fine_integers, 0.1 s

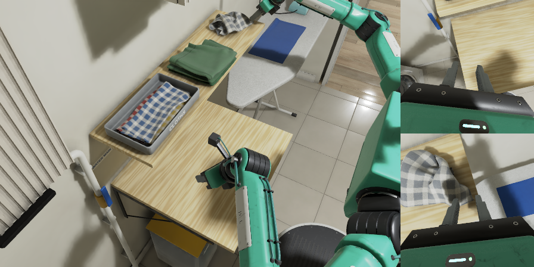R 725 -532 349, 58 -7 -81, -13 -99 0, 34. L 522 278 327, 61 -10 -79, -36 -92 -17, 38. Base. Camera 285 716 1110, 32 -55 -77, -87 -50 -1
72535,-53176,34947,29460,-1925,9557,3394,52177,27828,32657,-28678,6318,-10079,3766,0,0,0

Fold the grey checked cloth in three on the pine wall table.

73474,-53229,33907,29437,-1820,9701,3394,52202,27858,32637,-28681,6318,-10074,3766,-1,-5,-3
